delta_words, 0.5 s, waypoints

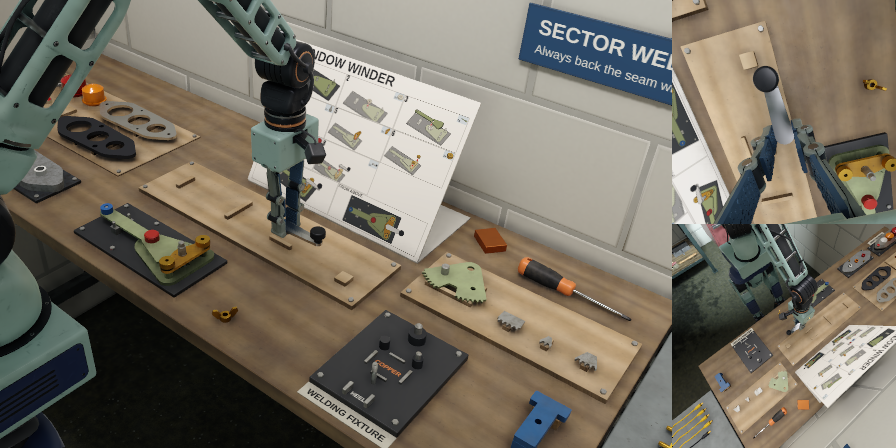R -55 692 991, 1 100 0, -62 1 -79, 23. Base. Camera 798, 2 58 82, 100 -4 0

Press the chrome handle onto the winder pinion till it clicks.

R left 124 up 6 near 8 tipaway 0 close 9
